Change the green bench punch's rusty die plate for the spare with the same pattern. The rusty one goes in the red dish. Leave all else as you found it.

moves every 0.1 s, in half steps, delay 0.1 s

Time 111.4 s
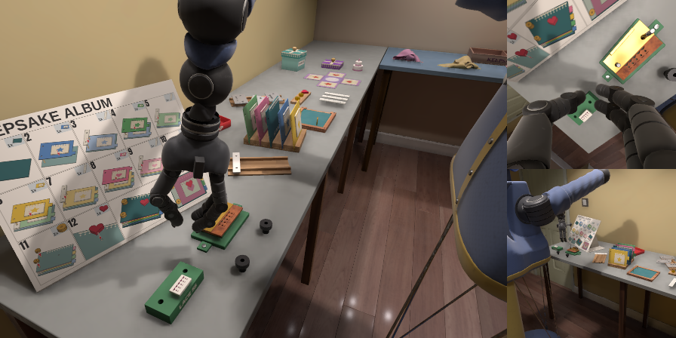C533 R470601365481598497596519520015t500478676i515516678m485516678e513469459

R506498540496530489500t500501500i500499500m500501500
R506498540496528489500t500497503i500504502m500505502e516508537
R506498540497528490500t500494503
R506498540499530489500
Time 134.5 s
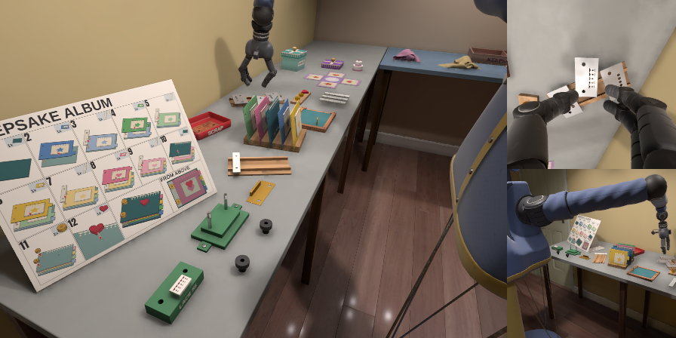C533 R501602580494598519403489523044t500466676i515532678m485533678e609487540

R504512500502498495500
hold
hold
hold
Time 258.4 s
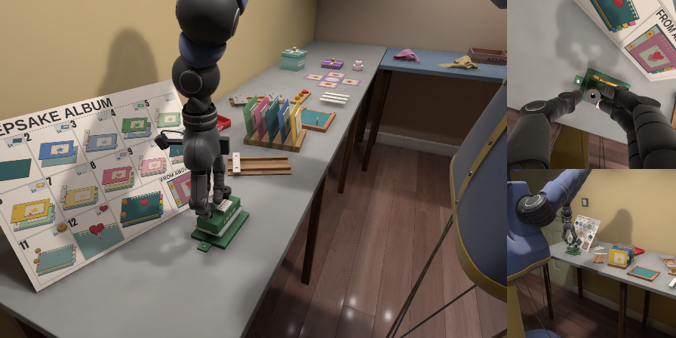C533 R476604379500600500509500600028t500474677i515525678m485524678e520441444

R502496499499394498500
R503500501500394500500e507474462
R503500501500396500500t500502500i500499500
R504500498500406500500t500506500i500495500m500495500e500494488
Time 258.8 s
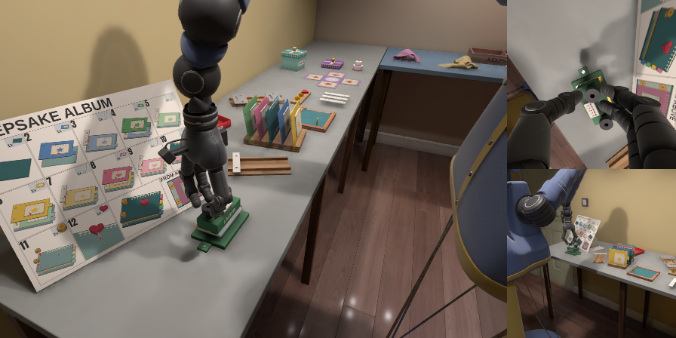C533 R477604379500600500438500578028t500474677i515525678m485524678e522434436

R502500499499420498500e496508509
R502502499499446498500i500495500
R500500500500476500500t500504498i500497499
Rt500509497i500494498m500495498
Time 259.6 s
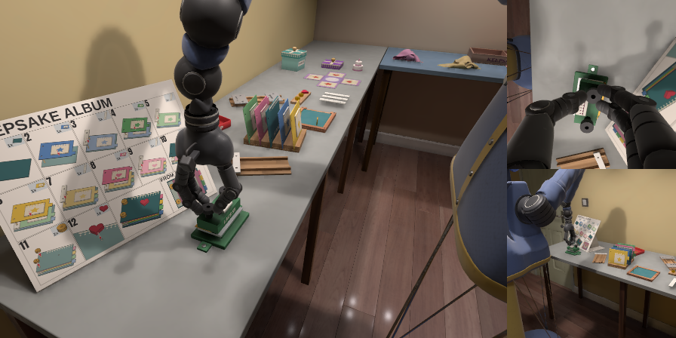C533 R477605380500600500405500531015t500481676i515519678m485519677e522433434

R498498496501572502500t500508497i500493498m500495499
R498498496501592502500i500494498
R498496496501602502500e490532540
R498498496500604500500t500508497i500495498
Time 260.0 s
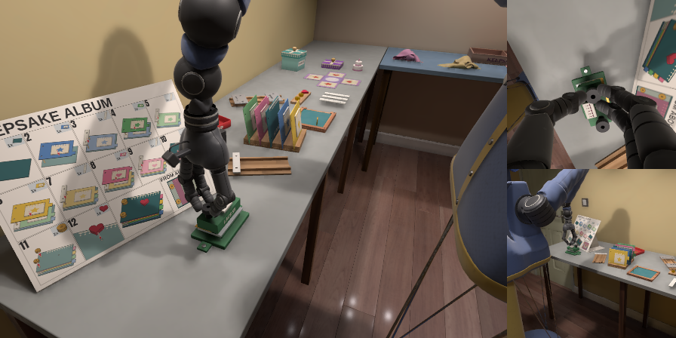C533 R477605379500600500428500569015t500481676i515518678m485519678e521438440

R498498496500604500500t500507498m500496499e491534537
R499498498501604502500i500496499m500497499
R499498498503606501500t500506498
R499498498502604499500e492538532
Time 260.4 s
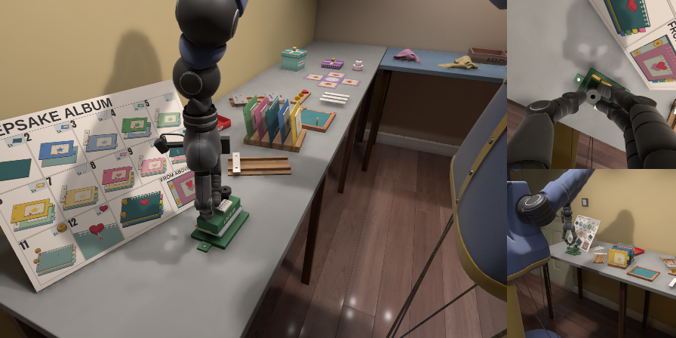C533 R476605379500600500504500600016t500480677i515519678m485519678e520444448

R499498498500604500500t500505498i500497499m500498499
R499498498501604502500
R500498500503606501500e493536529
R500498500502606499500
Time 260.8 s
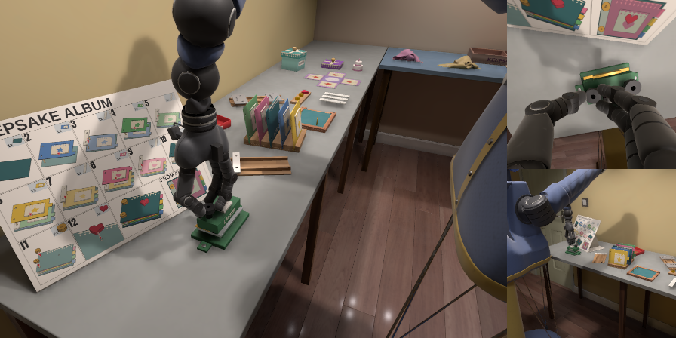C533 R476605379500600499564500576016t500480676i515519678m485519678e518452455

R500498500500604500500e495538528
R502498499501602502500t500506498i500496499m500497499
R502498499503604501500t500507498m500496499
R502498499502606499500e495534521
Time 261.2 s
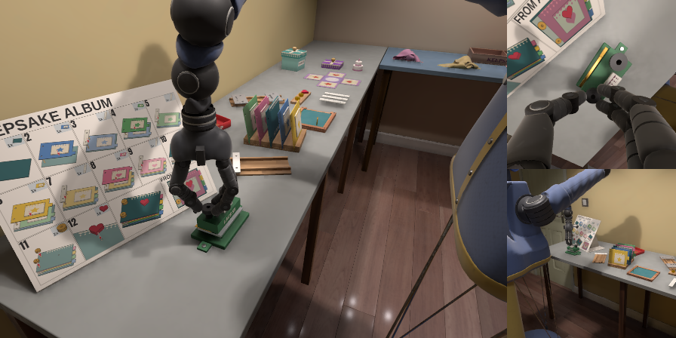C533 R476605380500600500600500502016t500480676i515519678m485519678e518459461

R502498499500606500500m500497499
R504498498500604500500t500505498
R504498498502602499500i500497499m500498499e495536521
R504498498502602499500t500503499i500498499m500499500
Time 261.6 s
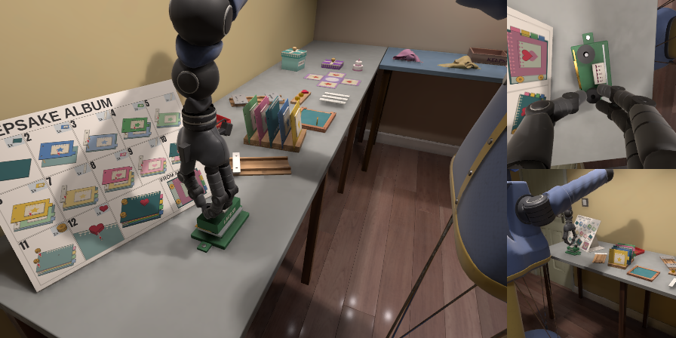C533 R476605380500600499574500433016t500480677i515519678m485519678e517466466

R505498497503600501500e497532515
R505498497501600502500t500504499
R504498495500600500500m500498499e499534519
R503498496500598500500
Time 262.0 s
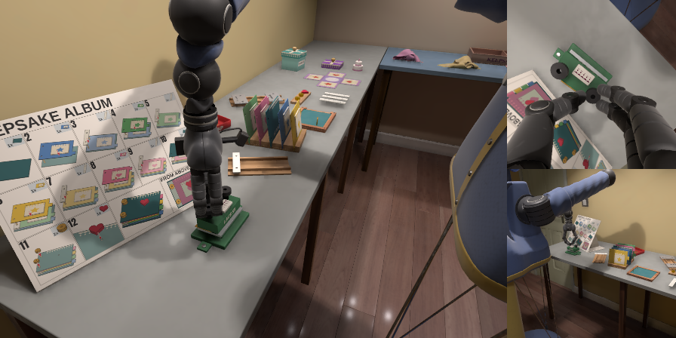C533 R476605380500600500510500401017t500480677i515519678m485519678e517473469

R504498495500598500500e498530513
R504498495500600500500
R504498495500600500500
R503498494500600500500e498530508
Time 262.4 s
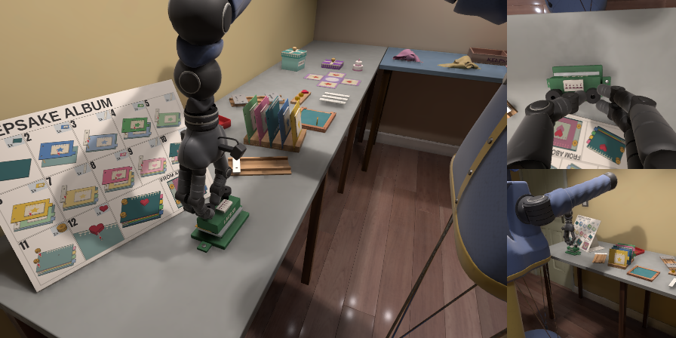C533 R477605380500600500443500418016t500480677i515519678m485519678e516479472

R502498495500600500500
R502498495500594500500t500502500i500499500m500499500e499502498
R502498495500582500500t500499500i500499500m500499500e500482491
Rt500498500i500502500m500502500
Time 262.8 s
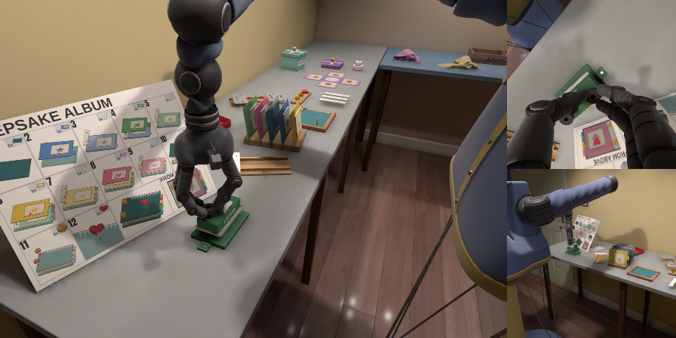C533 R477605380500600500404500473017t500480677i515519678m485519678e516483473

R501496497500486500500t500497500i500503500m500503500
R500496500500440500500t500496500i500505500m500504500e503484496
R500494500500414500500m500504500
R501494497500402500500t500497500m500502500e503470489
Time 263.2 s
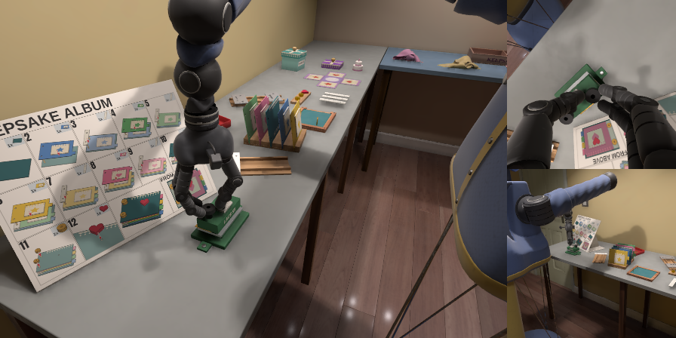C533 R477605380500600500406500466023t500477677i515522678m485522678e516479472

R499496498500400500500
R500498500500402500500e503472489
R500498500500402500500
R499496498500406500500
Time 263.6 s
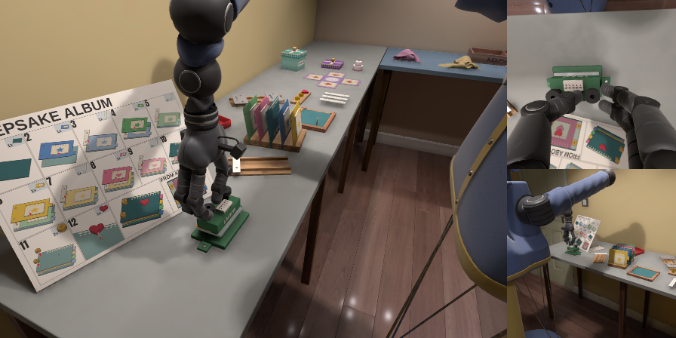C533 R477604380500600500459500409028t500474677i515524678m485524678e517472469

R498498496500408500500e500494496
R497498499500404500500m500501500
R499498498500400500500
R500496496500400500500e501470481
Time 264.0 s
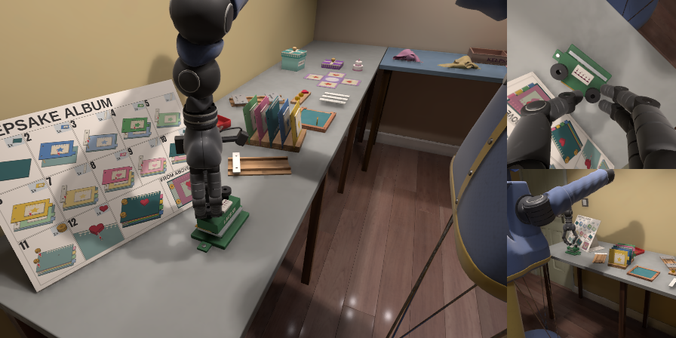C533 R476604380500600500517500401028t500474677i515524678m485524678e517469467

R500498496500402500500
R500498496500400500500e502470478
R501498497500396500500
R500498496500394500500e503468476
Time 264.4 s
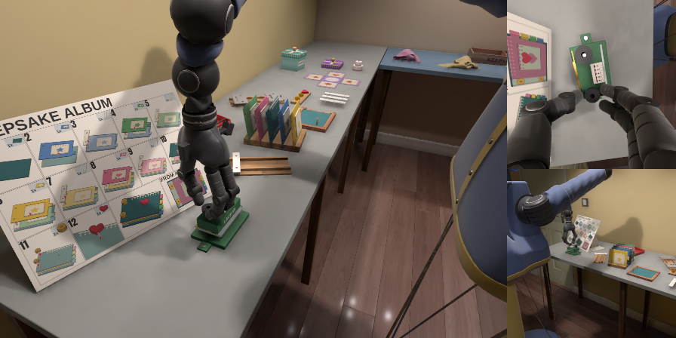C533 R476604380500600500583500445028t500474677i515524678m485525678e517462463

R500498496500394500500
R500498496500398500500e502470474
R501496497500398500500
R502496495499396498500e504468470
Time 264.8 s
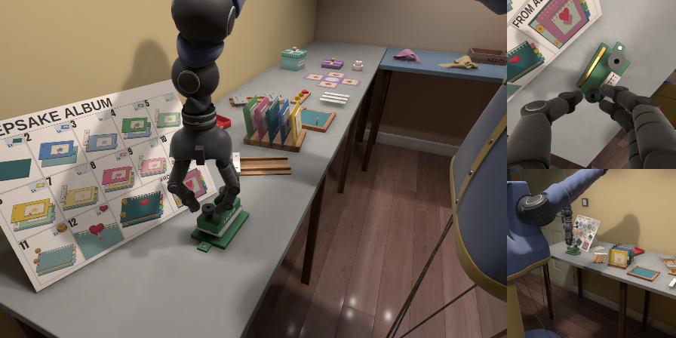C533 R476604380500600500600500508028t500474677i515524678m485525678e518455458

R503498496499394498500
R503498496500394500500
R503498496500396500500e503468469
R503498496500398500500
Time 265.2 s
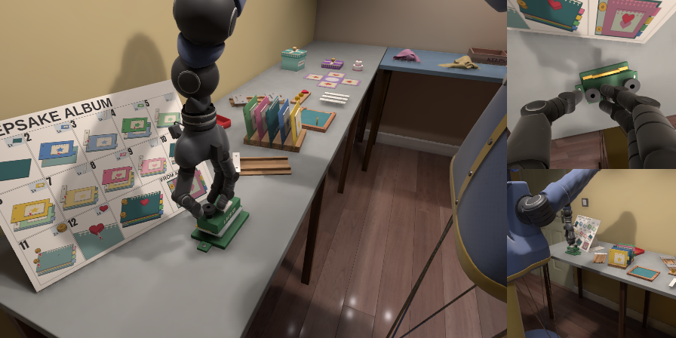C533 R476604379500600500566500575028t500474677i515524678m485525678e519448451

R503496496500396500500
R504498498500394500500e507470467
R502498499499396498500
R504498500499396498500e507472462
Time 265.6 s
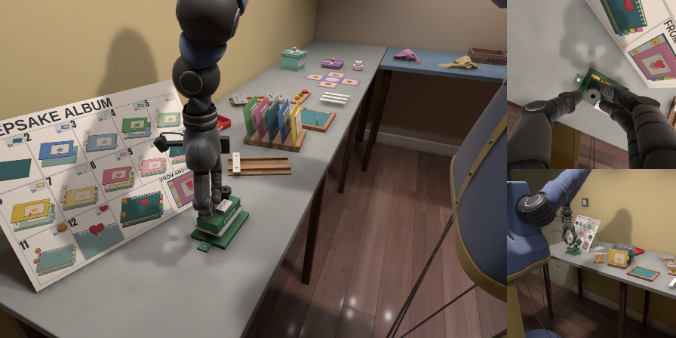C533 R476604379500600500489500599028t500474677i515524678m485525678e520441444

R504498498499396498500
R504498498500396500500
R503500501500400500500t500506499i500495500m500495500
R503502501500410500500e496504502
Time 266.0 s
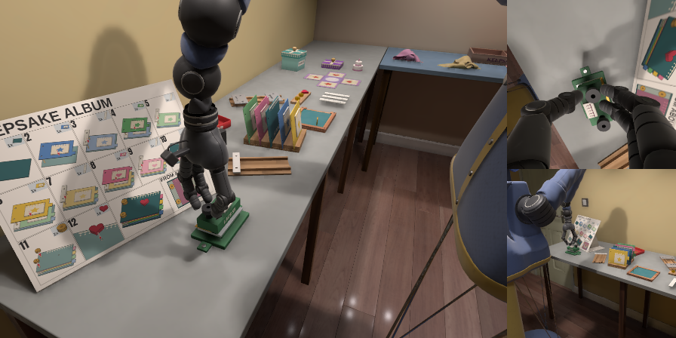C533 R477604379500600500424500565028t500474677i515524678m485525678e522434435

R502502499500434500500i500495500
R500500500499464498500t500504499i500497499m500498499
Rt500510496i500492497m500494498
R501498497500498500500t500516493i500488495m500489496
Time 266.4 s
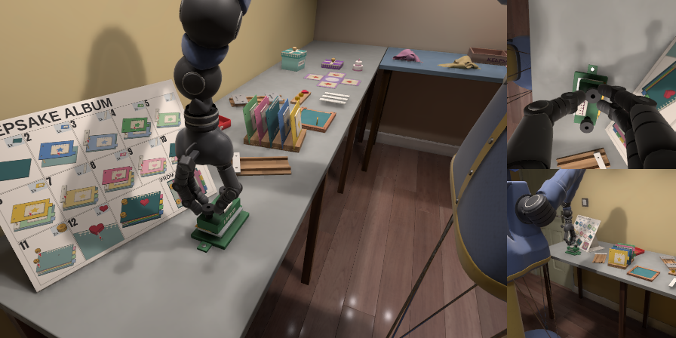C533 R477605380500600500405500530018t500479676i515520678m485520677e522434434

Rt500513495i500491497m500492498
Rt500510496m500494498
R501498497500510500500t500510497m500494498
R501498497500534500500
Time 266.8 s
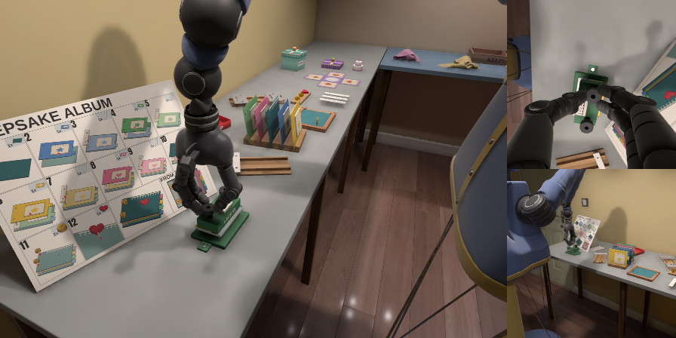C533 R477605380500600500405500530015t500481675i515519677m485519677e522434435

R501498497501560502500
R500498496501584502500
R498498496500598500500t500511496m500493498e491534537
R498498496500604500500t500512496i500491497m500492498
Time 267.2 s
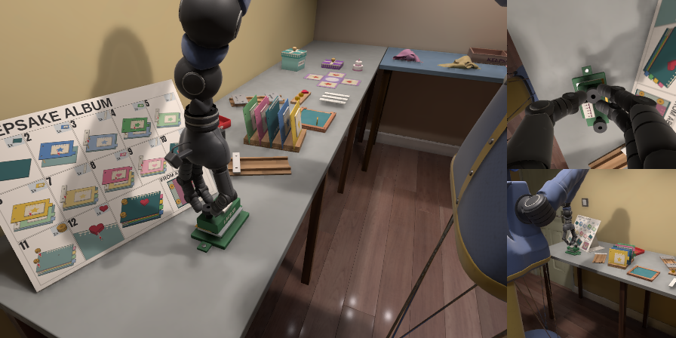C533 R477605379500600500429500571015t500481676i515518678m485518677e521437440

R498498496501604502500t500511496m500493498
R498498496503604501500i500492497m500494498
R499498498502604499500t500509497i500493498m500495498e491536530
R499500498500604500500t500508497i500494498m500496498
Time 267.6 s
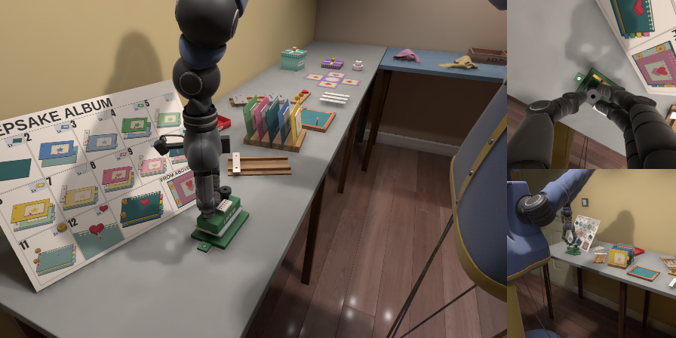C533 R476605379500600500497500600015t500481676i515518678m485518677e519445448

R499498498501604502500t500507498m500497499
R500498500501604502500i500495498e493536529
R500498500503606501500t500506497
R500500500502604499500t500506498i500496499
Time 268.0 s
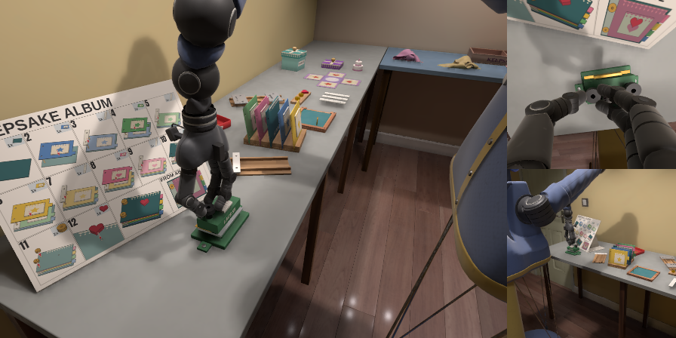C533 R476605379500600500566500575015t500480676i515518678m485518677e519452455

R500500500500604500500m500498499e494540526
R502498499501604502500t500508497i500495498m500496499
R502498499503606501500
R502498499502606499500e495538523
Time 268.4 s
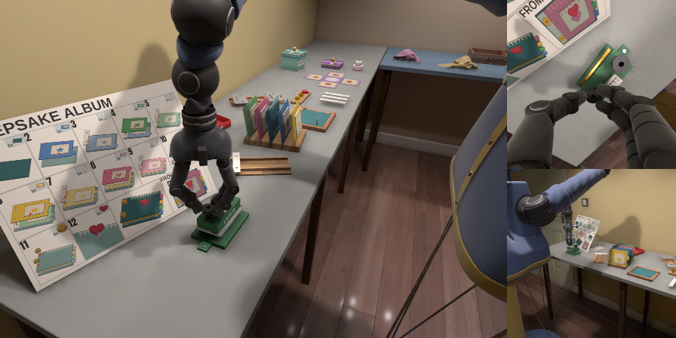C533 R476605380499600500600501509015t500480676i515518678m485518677e518459460

R502498499500604500500i500495499
R504498498500604500500
R504500500500602500500e496534518
R504498498502600499500
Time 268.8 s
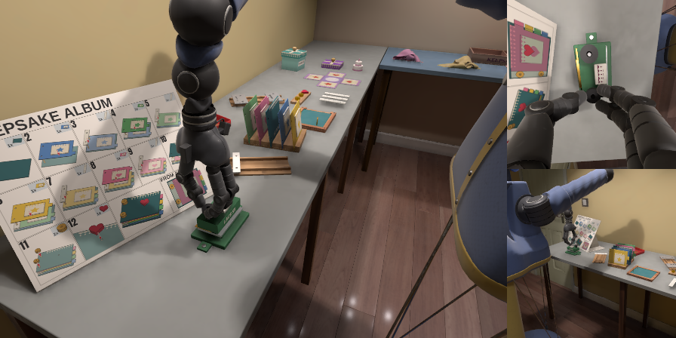C533 R476605380500600499579500438015t500481676i515518678m485518677e517467466

R505498497502600499500t500506498m500497499
R505498497500600500500i500496498e498536517
R505498497500598500500t500506498m500498499
R504498495500598500500t500505498i500497499
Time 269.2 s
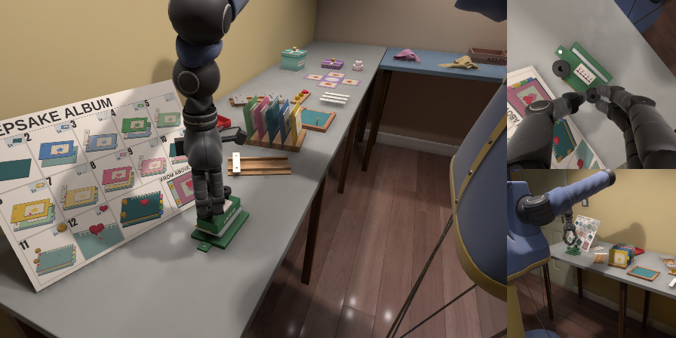C533 R476605381500600500526500403015t500480676i515518678m485518677e517473469

R504498495502600499500t500506498e496532509
R504498495502600499500t500507498i500496499m500497499
R503498494501600502500t500508497i500495498m500496499
R503498494501600502500e499532514
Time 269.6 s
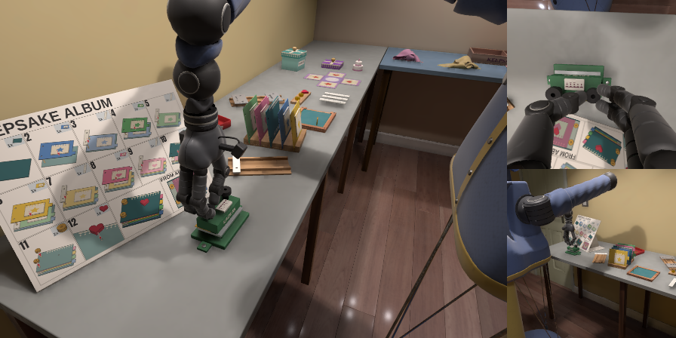C533 R476605381500600500457500410015t500481676i515518678m485519677e516479472

R503498494500598500500t500507498
R501498493500596500500t500504498i500497499m500497499e498518505
R502498495500586500500t500501500i500499500m500499500e501484493
R502498495500564500500t500499500i500501500m500501500
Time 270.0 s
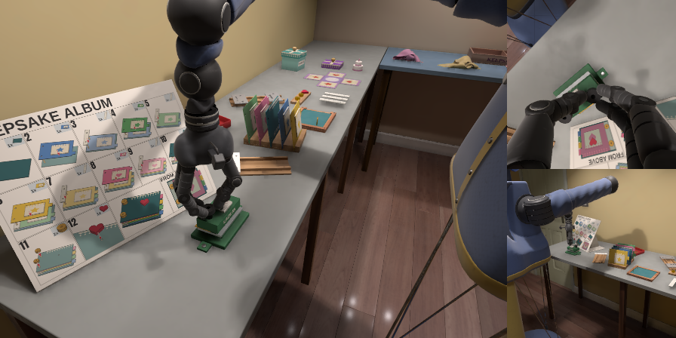C533 R477605380500600500405500468015t500481676i515518678m485519678e516484474

R502496495500510500500t500498500i500503500m500502500e502484495
R500496500500456500500t500496500i500505500m500503500e503482496
R500494500500420500500t500496500i500505500m500503500
R500496500500406500500e503476494
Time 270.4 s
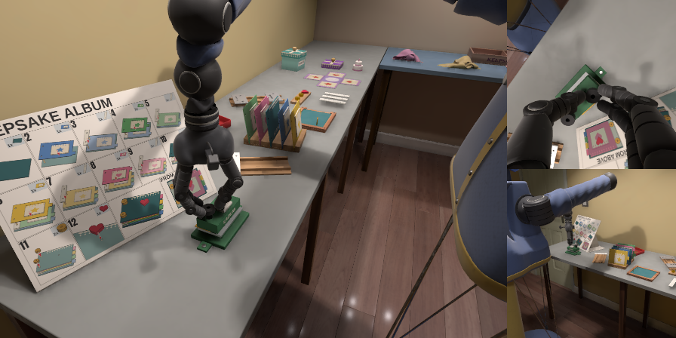C533 R477605380500600500406500465021t500478676i515521678m485521678e516479472

R499496498500400500500t500498500i500502500
R499496498500400500500m500501500e503472489
R500498500500402500500t500499500m500501500
R499498498500406500500e503472489
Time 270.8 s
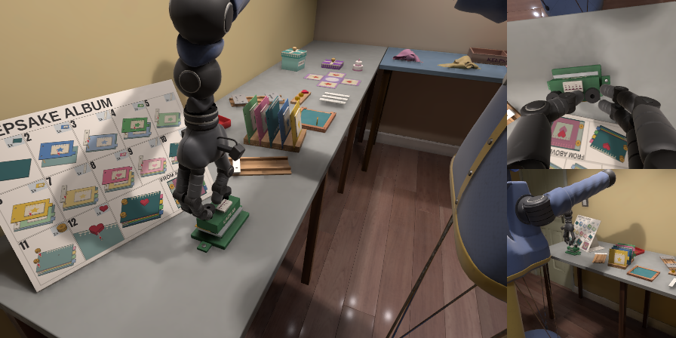C533 R477604380500600500453500412026t500475676i515524678m485523678e517474469

R499498498499408498500t500499500e501486493
R498496496499404498500
R499498498500404500500
R499498498500402500500
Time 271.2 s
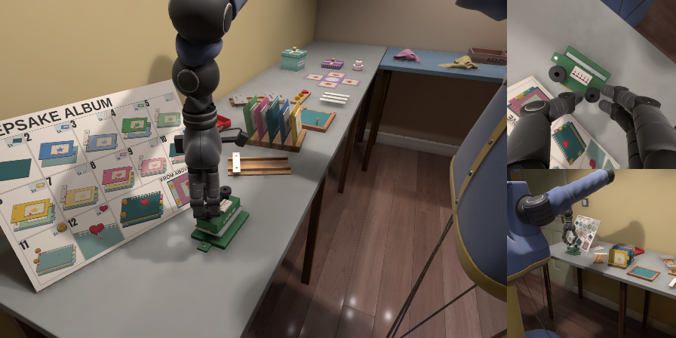C533 R476604380500600500510500401027t500474676i515524678m485524678e517469467

R500498496500400500500
R500498496500400500500e502472483
R500498496500398500500
R500496496500396500500e504464477
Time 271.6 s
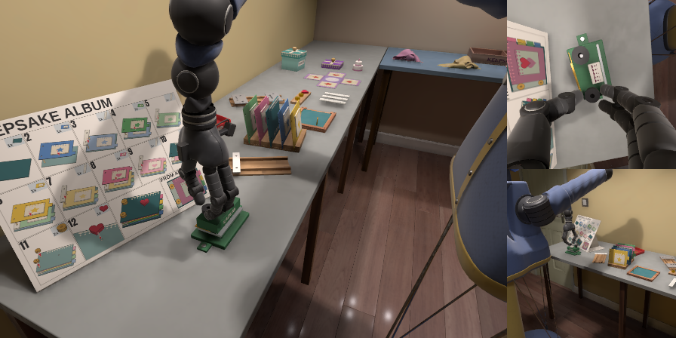C533 R476604380500600500573500432027t500474676i515524678m485524678e517464464

R500498496500398500500
R501496497500398500500
R503498496499396498500e504470477
R501498497500394500500
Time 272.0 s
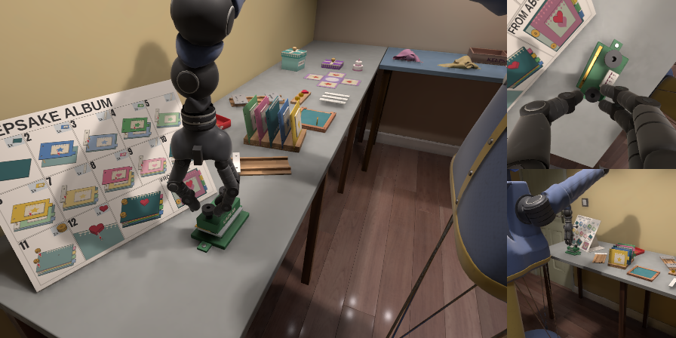C533 R476604380500600500600500510027t500474676i515524678m485524678e518457459

R502498495498396501500e504468470
R503496496500396500500
R503496496499396498500
R503498496499396498500e504472470
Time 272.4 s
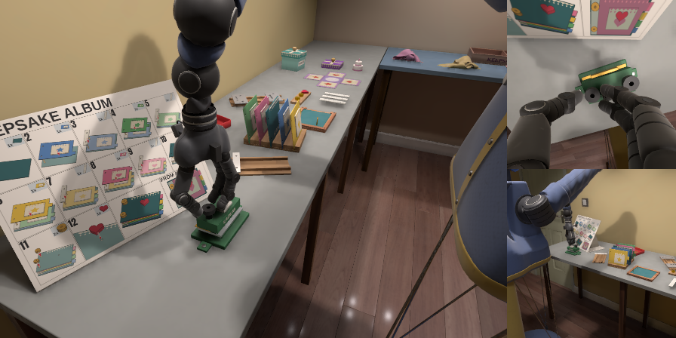C533 R476604379500600501565500576027t500474676i515524678m485524678e519449452

R502498499500396500500
R503496496500396500500e506468465
R504498498500396500500
R504498498499396498500e506472465
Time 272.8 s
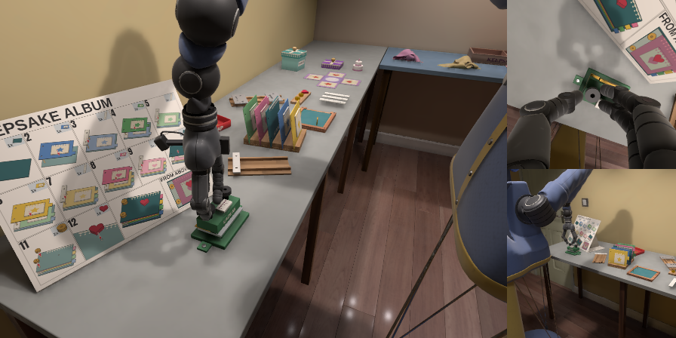C533 R476604379500600500495500600027t500474676i515524678m485524678e520442445

R504498498499398498500
R502498499500396500500e507472462
R504500498498396501500t500502500i500498500m500498500
R502502499499408498500t500504500i500496500m500495500e503480464
